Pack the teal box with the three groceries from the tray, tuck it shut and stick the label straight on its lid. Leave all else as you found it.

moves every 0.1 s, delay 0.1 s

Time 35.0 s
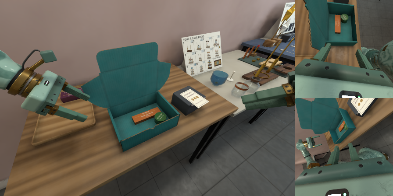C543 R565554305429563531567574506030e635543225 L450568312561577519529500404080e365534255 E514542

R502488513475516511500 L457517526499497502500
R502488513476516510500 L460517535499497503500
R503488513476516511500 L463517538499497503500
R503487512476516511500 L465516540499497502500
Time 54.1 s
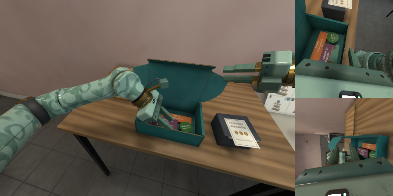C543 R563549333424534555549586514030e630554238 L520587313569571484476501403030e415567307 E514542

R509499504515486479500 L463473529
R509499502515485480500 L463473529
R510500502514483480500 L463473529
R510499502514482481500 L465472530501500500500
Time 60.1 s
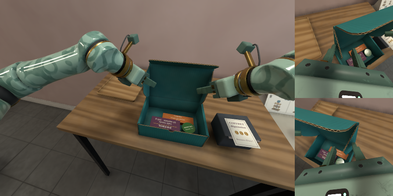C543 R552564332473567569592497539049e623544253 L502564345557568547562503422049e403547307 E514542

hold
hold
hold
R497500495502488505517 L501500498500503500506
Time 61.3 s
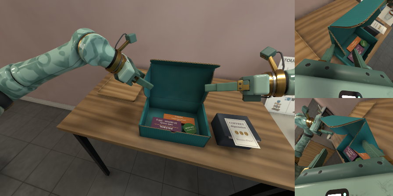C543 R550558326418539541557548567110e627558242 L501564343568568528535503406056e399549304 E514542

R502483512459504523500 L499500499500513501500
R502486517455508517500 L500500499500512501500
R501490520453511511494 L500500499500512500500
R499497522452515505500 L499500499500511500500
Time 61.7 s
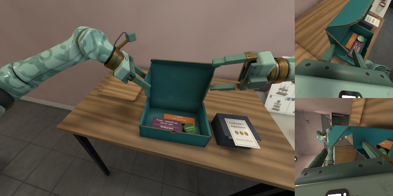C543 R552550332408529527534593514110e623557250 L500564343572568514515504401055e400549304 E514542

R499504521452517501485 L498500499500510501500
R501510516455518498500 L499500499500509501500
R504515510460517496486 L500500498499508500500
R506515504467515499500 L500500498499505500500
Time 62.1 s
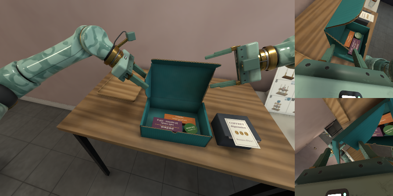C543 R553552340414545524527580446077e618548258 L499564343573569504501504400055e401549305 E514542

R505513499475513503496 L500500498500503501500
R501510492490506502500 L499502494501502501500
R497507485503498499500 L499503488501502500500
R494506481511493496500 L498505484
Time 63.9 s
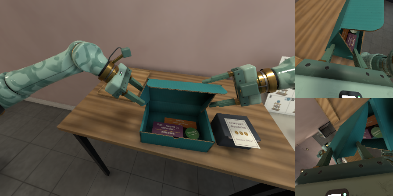C543 R550564325416550523538582457079e625551248 L497571330573569500495506400055e394552300 E514542

R498496496512500498495 L500499499
R498498496511500499496 L497499500
R499500497508500499500 L492498500
R500500498 L485498498500497500500
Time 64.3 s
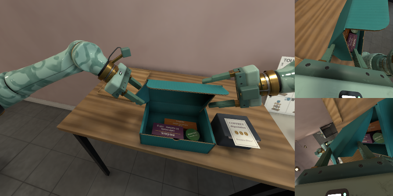C543 R549563324418548530540587470082e627552244 L496571330573569500494506400055e394552300 E514542

R500499498502500500500 L481497495500495500500
L484497493500495500500
L491498492499496500500
L498500492
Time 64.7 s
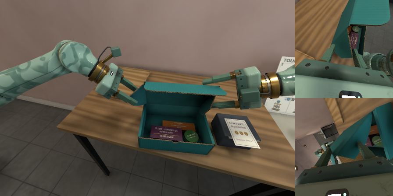C543 R549563324418548533540588474082e628552243 L490570329573569504500506400055e388551295 E514542

L503502491500499500500
L507503489
L509503489
L510502491
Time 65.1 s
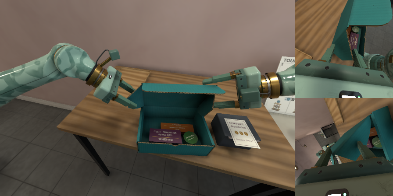C543 R549563324418547532540588474082e628552243 L490571325573569505502505400055e387551294 E514542

L510502493
L510502493
L508501495
hold
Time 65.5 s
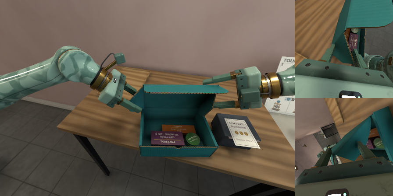C543 R550563323418547532540588474082e628553243 L494572322573569506503505400055e389552295 E514542

L502500499500501500497
L501500499
hold
hold
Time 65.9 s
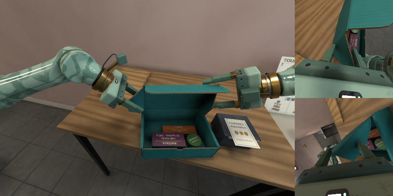C543 R550563323418547532540588474082e628552243 L495572321573569505502505400053e389553296 E514542

hold
R504497501500500500510 L500499499500500500532
R509495501 L498498499
R512496501 L494495499
R515497500 L489491498
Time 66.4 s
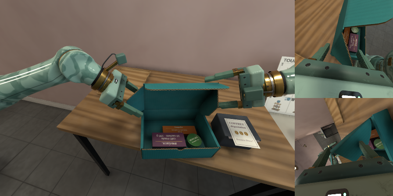C543 R552562324418548532540588474092e628552243 L495571321573569505502505400085e389552296 E514542

R523496500 L480485498
R531494500 L472481497500501500460
R535491500 L466480489499501502460
R534490500 L464483479499501503460
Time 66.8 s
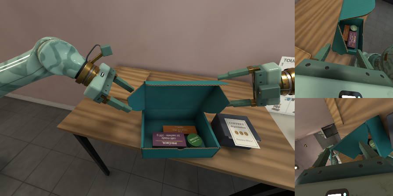C543 R563560324418547532540588474092e629551240 L485565320572569505502505400065e383549291 E514542

R525491500 L468493464498501505481
R515494500 L479503453497502506500
R507497500 L505512456497502505500
R503499500 L531517466e517507524
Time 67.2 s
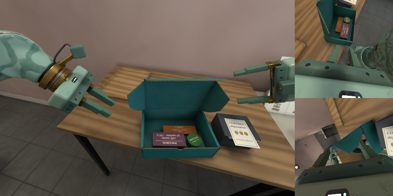C542 R572557324418547532540588474092e631549238 L474563305568574502500503400030e374543278 E514542

L547520479e533514543
L553519487499500499500e542517548
R499499499 L555519489
L555519490500499498500
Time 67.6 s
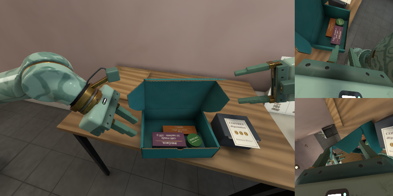C543 R573557324418547532540588474092e631549237 L495572296567574500499501400030e385549293 E514542

L554520492500499497500
L554520493500499497500
L553520494500499498500
L548518495500499498500
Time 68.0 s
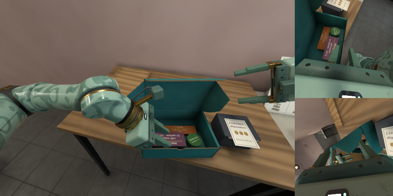C543 R573557324418548532540588474092e631549237 L518581293569572500500500400030e409557308 E514542

L536514497500499498500
L523509498500499498500
L511504499
hold
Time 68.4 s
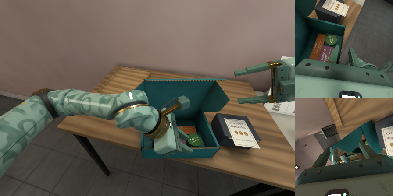C543 R573557324418547532540588474092e630549237 L531586292570571501501500400030e425563311 E514542

hold
hold
L501503501
L504508502
L507515502
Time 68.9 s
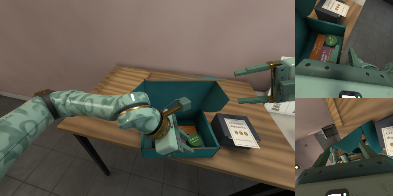C543 R573557324418547532540588474092e631549237 L532587292571571501502500400030e426564311 E514542

L509520502
L510522501
L509521500
L506516499
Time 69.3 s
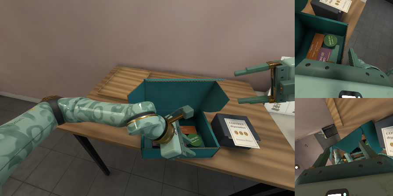C543 R573557324418547532540588474092e631549237 L536595293571571501501500400030e428569310 E514542

L504510500500500500470
hold
hold
hold
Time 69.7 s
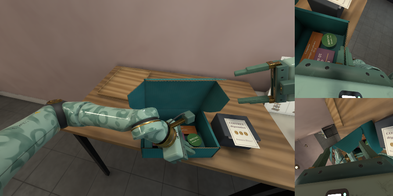C543 R573557324418547532540588474092e631549237 L538600293571571501502500400002e430572309 E514542

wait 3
L499499502500501500500
L497499506500503500500
L495499512500505500500
L493500516500506500500
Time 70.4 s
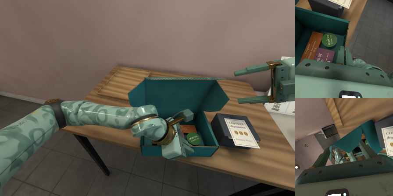C543 R573557324418547532540588474092e630549237 L537600295571571499499500400003e429572309 E514542

L492500519501507500500
L491500520501507500500
L491500520500507500500e490490502
L491500520500507500500e492490502
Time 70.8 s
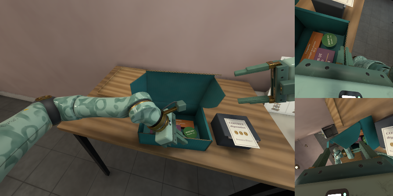C543 R573557324418547532540588474092e631549237 L534600302570571492489500401003e424569310 E514542

L492500519501507499500
L492500518501506499500
L494500514501505500500
L497500509500503500527
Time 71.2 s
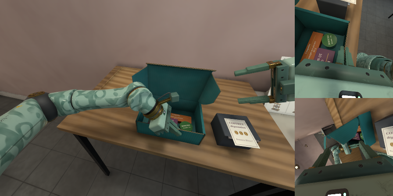C543 R573557324418547532540588474092e631549237 L530600311569571484478500403003e421565310 E514542

L499500504
hold
hold
R500499499500500500460 L499499499
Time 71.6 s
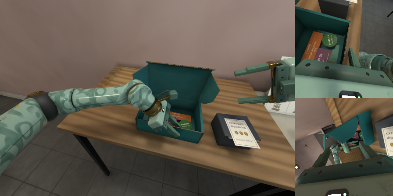C543 R573557324418547532540588474092e631549237 L530600313569571483476500403030e421565310 E514542

R501500498501499498460 L497495500
R501501498503499495460 L495488501
R502501496505500491487 L491477502
R504502494507500487500 L486468502501497500500
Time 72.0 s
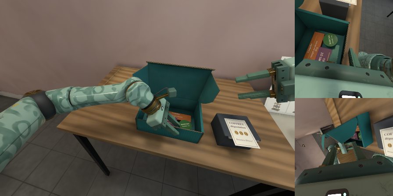C543 R573558324420551533545586477052e631548237 L528596313569571483476500403030e420563310 E514542

R505503493509499483500 L481467500501488500500
R505503493511499481500 L478471499501478500500
R504502494511499480500 L476475498502472499500
R505501496511499480500 L477478497502471499500
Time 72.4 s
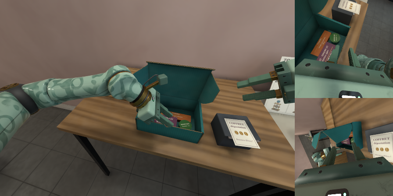C543 R575559321435564541566575489049e632545233 L520583313571571500499502400030e411557309 E514542

R504501498511499480500 L478478498502471499500
R503500500511499480500 L478476499502470499519
R500499502511499480500 L479469501502470499500
R496498503511499480500 L480463506501471500500
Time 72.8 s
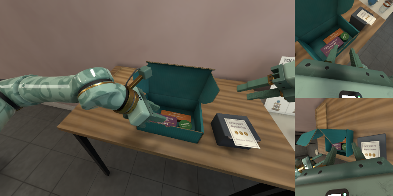C543 R577559321455573552585553500049e633541231 L510573313565568533541505409048e405551307 E514542

R490498504511500480500 L480462520501474500500
R484496505511500480500 L479467535501478500500
R478496505511499479500 L476477546501482500500
R475496505511499480500 L473488550501486500500
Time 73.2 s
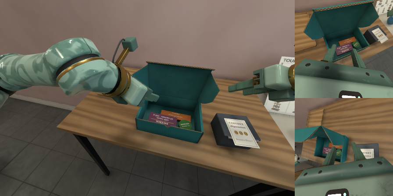C543 R571558323477574564597524507049e632538235 L501558323550567555571505430049e406540308 E514542

R474496505510499482500e486483527 L473495550501488500500
R476496504508499485500 L475498546501490500500
R482496502506500489500 L481499535501493500500
R489498501504500494500 L489500521501496501500
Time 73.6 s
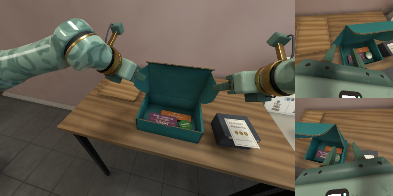C543 R561557325494568573599498510049e626532246 L490556344540566563582505442049e399539305 E514542

R495499500 L495500509
R499499499501500499500
L500500500
hold
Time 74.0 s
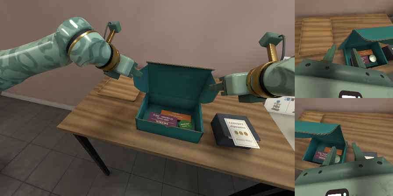C543 R559557325497566575599494510049e624530250 L488556348538566564583506444049e398540304 E514542

R500500500 L501500500
R500502503 L502501502500500499500
R500506506499500501500 L504504506
R499511512 L508509513499501499500
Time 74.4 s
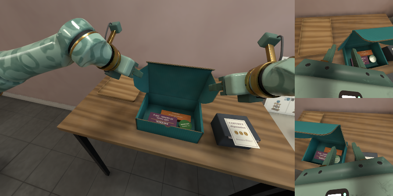C543 R559557326497566575599494510049e624530250 L488556349539566564583506444049e398540304 E514542

R499514516500501501500 L512514518
R497516518 L513516517
R496515516 L512516513
R496510511500500500500 L509511508
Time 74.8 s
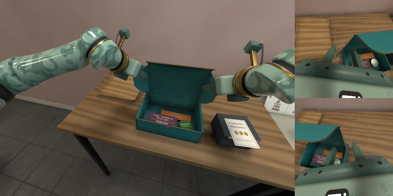C543 R558563332497567574600495509049e622534254 L492562355539567563582505444049e403544306 E514542

R497506506 L506507504
R496503501 L504503499
R494500498 L503501495
R494499498500503500500 L503501491500497500500
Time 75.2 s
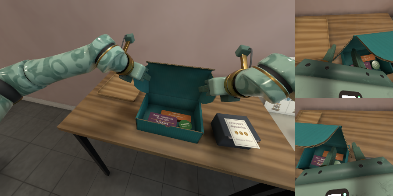C543 R556566336497567574600495509049e620536257 L496566357539566564582505444049e405546308 E514542

R496499499501506501500 L504500490499494499500
R496500500501507501500 L505500491500493499500e509494505
R495500500500507501500 L506500491500493499500e509493505
R495499500500506501500 L506500492500494499500e510493505
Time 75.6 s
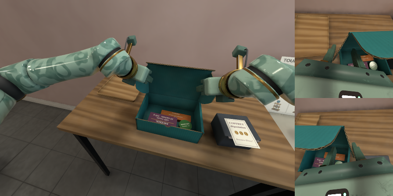C543 R554566335502566575600496501049e618535259 L498566353535566566587504450049e408544309 E514542

R494498500500504500500 L507500492500496499500e510492504
R494499499500503500500 L509500492500498500500e509491504
R494500499 L509500492e508491503
R494501499500500500500 L508500494e507492503
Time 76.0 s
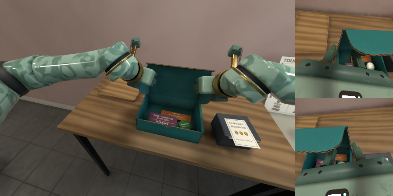C543 R552566336506566575600497495049e614533263 L501566351532566568589503455049e412541311 E514542

R494500500500498500500 L506499496e504493502
R494500499501494499500 L503500496501506500500e496495498
R495499498502488499500 L502500496502512500500
R497500497503482499500 L500500495503518500500
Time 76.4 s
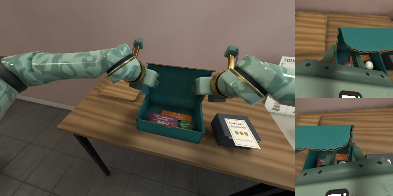C543 R550566335502566575600496500050e614534263 L503566349535565567587504451049e413538311 E514542

R499500497503478498500 L499500496504522500500
R501500496504477498500 L497500496504524500500
R501500496504478499500 L497500497504522499500
R501499497503486500500 L498499498502514499500
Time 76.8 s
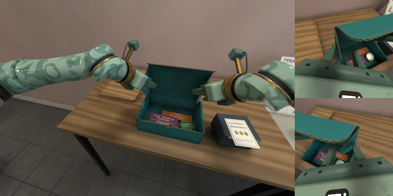C543 R550567334480562576595493531050e621539255 L502567347554562556567508427049e403542307 E514542

R501499499501495500500
L500500499500501500500
L501500499
L501500499
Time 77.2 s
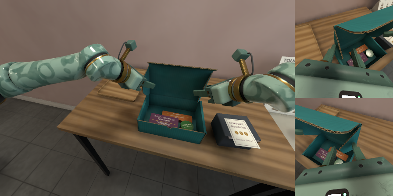C543 R550567334474561575592492539049e624541251 L501566347559561553561508421049e399544304 E514542

R499500499500498501516 L501500499499502499517
R497500495500489504500 L502500495498508496500
R495499491500481509530e513507479 L502500490496515492535
R495496489499478515500 L501498488492519488500
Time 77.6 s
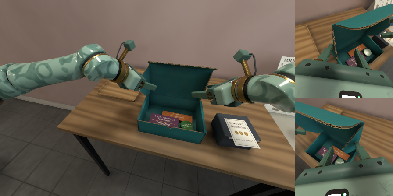C543 R549567332464560571588495548080e625542250 L502567346566559546555505416081e398545303 E514542

R495494489497480520517 L499494488487519484517
R495489490491484525500 L499489489480516482500
R497485491485488528508 L499485491473512483508
R499480495477493529500 L500481495466507485500
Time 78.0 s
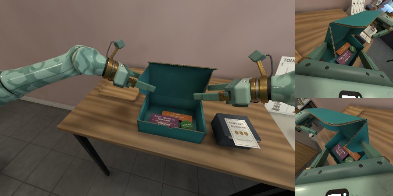C543 R548563328430548553569526568110e629546241 L501563342586548515531474408110e392549299 E514542

R501478500470497529500 L501480499460503488500
R501479507463502527500 L502481507456499493500
R502482513458506523500 L504485514452494499500
R502485518453511518500 L508491518450489506500
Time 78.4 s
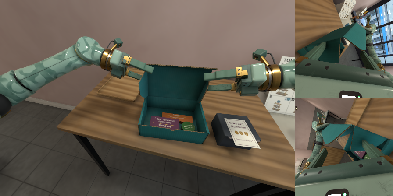C543 R549556329414536535550571550110e627550245 L501556343593536492521429433110e396553302 E514542

R501491520451515512471 L511497519452486513487e525481517
R502502519450519504500 L512505517459484519500e524475515
R504511517452520499479 L511510513467484522483
R505512511463517500500 L506511508478488516500
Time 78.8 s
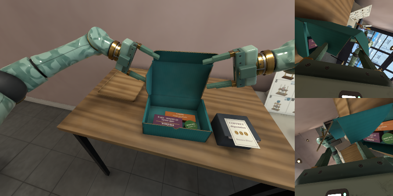C543 R550553338414544526536588469069e621543255 L505556352588544484545411505086e407546308 E514542

R505510504477513502494 L502509503488492507495
R504506500489507502500 L500506500495496502500
R502502497 L499502498
L499501498
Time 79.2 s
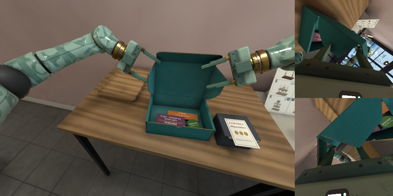C543 R552557340417550525527575439062e619540258 L506559353585550485552418524080e410543310 E514542

R500500499
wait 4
L501499499
hold
hold
hold
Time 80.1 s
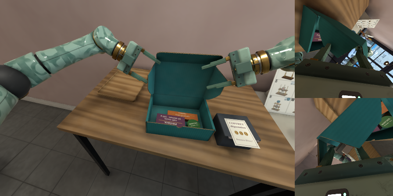C543 R552557340417550525527575439062e619540258 L506559353585550485552418524080e410543310 E514542

R504499498 L497499499
R510499497 L494499500
R520499495 L488499501
R527500493 L482500502
R532500492 L476500503503502499500
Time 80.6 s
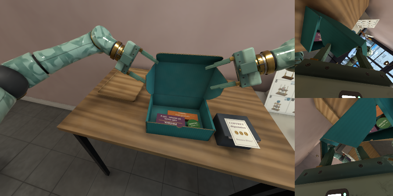C543 R557557339417550525527575439062e621540256 L503559353585550485552418524080e408543309 E514542

R534499492 L474499504507504497500
R535499491501500500500 L482499504515508494500
R534500492504498499500 L492499502522511492500
R524501497515493497500 L498499501525512491500
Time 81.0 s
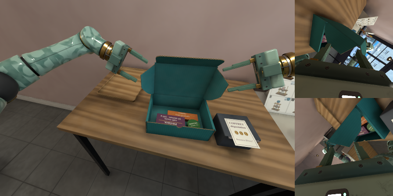C543 R571557336417550525527575440062e625540250 L494559355586548485550414510080e403544307 E514542

R512500502527488495500 L499499501525513491520
R503500505534486494500 L499499501526513491500
R500500505535486494537 L499499501526512491500
R500500505535485495500 L499499501526511491500
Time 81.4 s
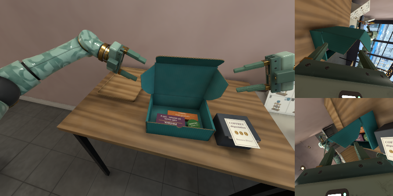C543 R578558336416546529538588473062e626543248 L493559356589542485537412469100e402548306 E514542

R500500505535485495500 L499499502526510490500
R499500505534486494500e498508503 L499499502526509491500
R499500505534486494500e497506505 L498499501527509492500
R500499504534486494500 L498499501526508492500
